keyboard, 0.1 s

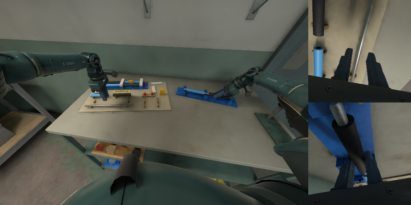R 402 427 520, -48 84 26, -33 10 -94, 19. L -279 383 450, 0 100 0, 1 0 -100, 26. Base. Head -12 44. Camera 1273, 0 69 72, 100 0 0

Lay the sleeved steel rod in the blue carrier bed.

R> f4 x19
